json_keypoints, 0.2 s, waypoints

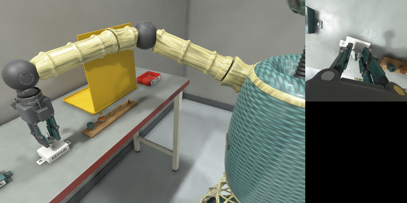R 806 143 75, 0 0 -100, -35 -94 0, 29. Base. Camera 334 537 502, 21 -83 -52, -98 -22 -4
{"arm": {"points": [805.6, 143.5, 194.5, 814.1, 166.1, 74.4, 797.0, 119.9, 74.6]}, "base": [0.0, 0.0, 0.000]}

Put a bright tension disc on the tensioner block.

{"arm": {"points": [805.8, 143.4, 188.8, 811.2, 157.6, 68.7, 800.3, 128.1, 68.8]}}
